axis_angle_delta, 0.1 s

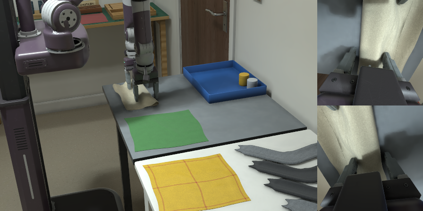R 357 -53 16, 1 13 -99, 100 0 1, 71. L 351 75 16, 0 -14 -99, -100 -1 0, 68. Base. Camera 21 -1671 766, 21 88 -43, 97 -25 -5

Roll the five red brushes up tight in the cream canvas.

right position: -0.2 -0.1 0.1; rotation: 0.31 -0.90 0.30 1.0; gripper: 6.9
left position: -0.1 0.0 0.1; rotation: -0.25 -0.94 -0.22 1.5; gripper: 6.7
